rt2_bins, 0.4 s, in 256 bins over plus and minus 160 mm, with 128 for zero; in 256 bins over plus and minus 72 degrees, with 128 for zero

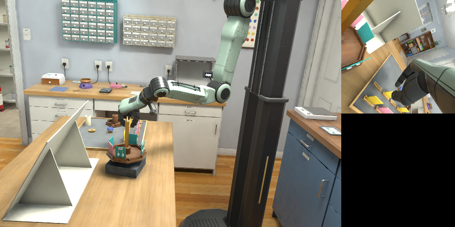R 574 57 125, -3 -45 -89, 98 -20 7, 5, tips 20 39 149, 21 73 150, 8 53 89, -14 49 80. Base. Camera 639 1329 601, -19 -93 -31, -98 18 6

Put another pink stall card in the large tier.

0 100 86 104 126 124 123 246 128 128 128 128 128 128 128 128 128 128 128 128 128 128 128
